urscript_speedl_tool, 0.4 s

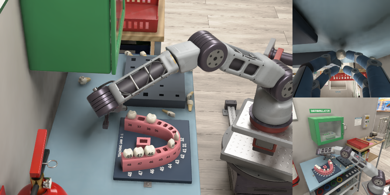R -89 1060 1376, 8 60 79, -99 -2 11, 18, tips 18 -17 146, 18 17 147, -18 11 145, -18 -13 145. Base. Camera 1100, 2 60 80, 100 -3 0

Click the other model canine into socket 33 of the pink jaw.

speedl(in_tool([-0.059, -0.021, -0.183, -0.36, -0.27, 0.14]), a=5)
rq_move(249)
set_thumb([0.000, 0.000, 0.000])
set_index([0.000, 0.000, 0.000])
set_middle([0.000, 0.000, 0.000])
set_ring([0.000, 0.000, 0.000])
set_base([0.000, 0.000, 0.000])
